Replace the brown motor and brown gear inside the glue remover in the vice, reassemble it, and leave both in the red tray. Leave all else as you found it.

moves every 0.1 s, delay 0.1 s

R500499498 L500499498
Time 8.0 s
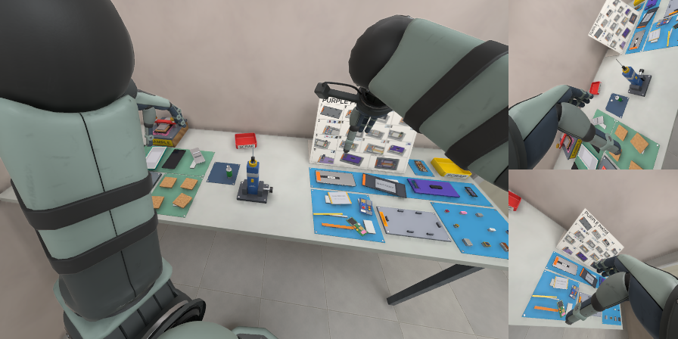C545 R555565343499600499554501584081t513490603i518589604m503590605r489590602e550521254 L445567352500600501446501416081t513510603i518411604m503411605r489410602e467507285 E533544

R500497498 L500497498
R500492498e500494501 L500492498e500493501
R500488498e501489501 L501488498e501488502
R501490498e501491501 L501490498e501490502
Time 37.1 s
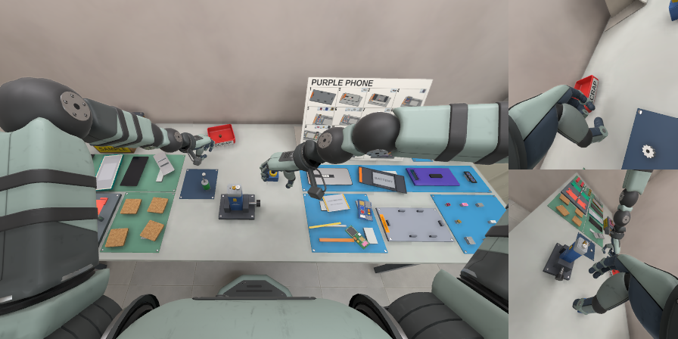C555 R514613320499600499410500543052t512507605i520571606m505571605r492534555e596535284 L453645366502600505449506414009t514476590i514445592m505463562r492466555e429542302 E500555

L494513470497505501500
L496514482498503501500
L498509491
L500503497499501500500
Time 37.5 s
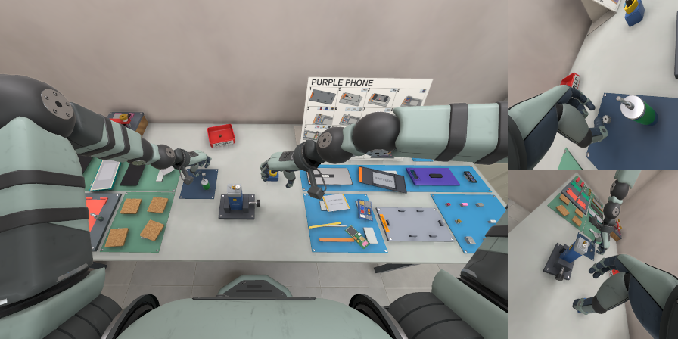C555 R514613320499600499410500543052t512507605i520571606m505571605r492534555e596535284 L450650353500600501443501418009t515476590i514445592m505463562r492466555e425542301 E500555

hold
L500499499
hold
hold
hold
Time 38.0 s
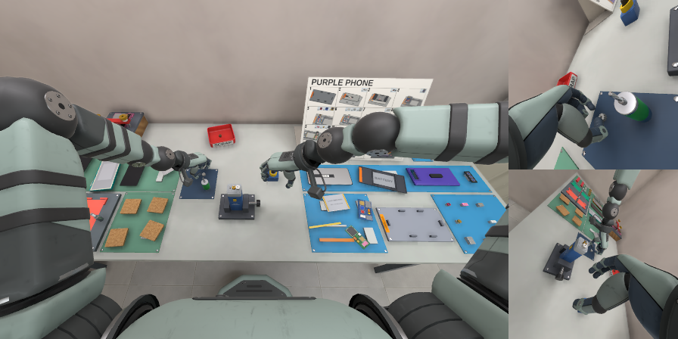C555 R514613320499600499409500543052t512507605i520571606m505571605r492534555e595535284 L450651352500600500442500419009t515476590i514445592m505463562r492466555e425542301 E500555

L500500500
hold
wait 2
L499504499500500501500
L498509498
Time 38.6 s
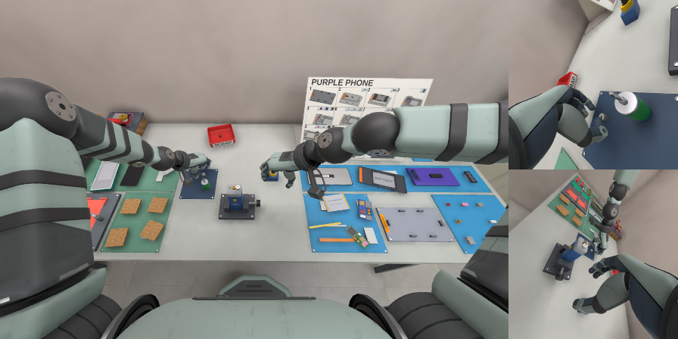C555 R514613320499600499410500543052t512507605i520571606m505571605r492534555e595535284 L450651352500600500442500419009t515476590i514445592m505463562r492466555e425542301 E500555

L499511498
L499510499
L500505499
hold
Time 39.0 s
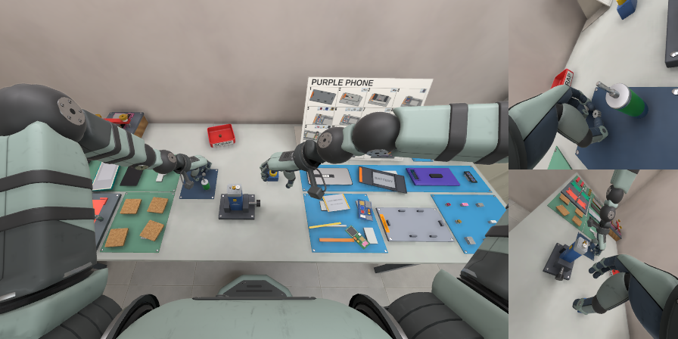C555 R514613320499600499410500543052t512507605i520571606m505571605r492534555e595535284 L450656352499600500442500419009t515476590i514445592m505463562r492466555e425546302 E500555

Lt500498500i500501500
Lt500495500i500505500
L500500499
hold
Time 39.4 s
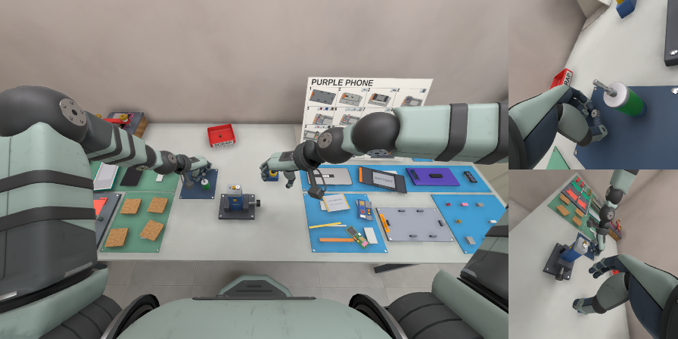C555 R514613320499600499409500543052t512507605i520571606m505571605r492534555e595535284 L450656352500600500442500419005t515473590i515448591m505463562r492466555e425546303 E500555

Li500504500
Lt500502500i500501500
Lt500500499i500503499m500500498r500500498
Lt501499498m500500497
